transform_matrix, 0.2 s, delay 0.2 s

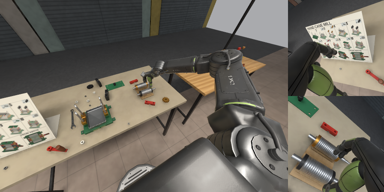R 600 -339 925, 1 0 -100, 100 0 1, 70, tips 15 4 124, 24 89 125, 6 90 125, -10 40 66, -22 39 60. L 412 340 1152, 0 0 -100, -83 -56 0, 96, tips 15 10 123, 24 -103 125, 6 -104 125, -10 -40 66, -21 -40 59. Base. Head -28 47. Camera 92 -34 1418, 60 -32 -73, -47 -88 0
right matrix: 0.002 1.000 0.006 0.600 1.000 -0.002 0.002 -0.339 0.002 0.006 -1.000 0.925; gripper: 0.070; thumb: 0.015 0.004 0.124; index: 0.024 0.089 0.125; middle: 0.006 0.090 0.125; ring: -0.010 0.040 0.066; little: -0.022 0.039 0.060
left matrix: 0.562 -0.827 0.005 0.412 -0.827 -0.562 0.001 0.340 0.002 -0.005 -1.000 1.152; gripper: 0.096; thumb: 0.015 0.010 0.123; index: 0.024 -0.103 0.125; middle: 0.006 -0.104 0.125; ring: -0.010 -0.040 0.066; little: -0.021 -0.040 0.059
base: 0.000 0.000 0.000
head: -0.488 0.820

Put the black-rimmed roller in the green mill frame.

right matrix: 0.003 1.000 0.005 0.601 1.000 -0.003 0.004 -0.343 0.004 0.005 -1.000 0.922; index: 0.023 0.090 0.125; ring: -0.010 0.041 0.066; little: -0.021 0.039 0.060
left matrix: 0.561 -0.828 0.004 0.413 -0.828 -0.561 0.003 0.335 0.000 -0.005 -1.000 1.153; index: 0.023 -0.104 0.124; middle: 0.006 -0.105 0.125; ring: -0.010 -0.040 0.065
